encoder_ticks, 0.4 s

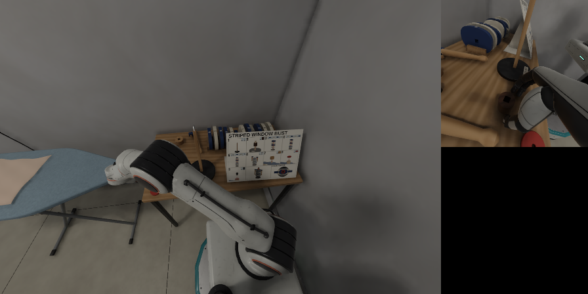R joints -59 52 82 -59 93 151, 480 388 27, 36 -4 -93, -13 -99 -1, 67, tips 22 23 177, 33 111 178, 9 112 178, -15 57 93, -30 56 84. Torso joints 466. Base. Camera 18 149 809, 64 -8 -76, -13 -99 0
1382,2639,2985,1380,3101,3771,67,22,23,177,33,111,178,9,112,178,-15,57,93,-30,56,84,466,0,0,2048

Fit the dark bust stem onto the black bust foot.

1396,2653,2959,1369,3106,3755,68,21,22,176,33,111,178,9,112,178,-14,57,94,-29,56,85,467,0,0,2048
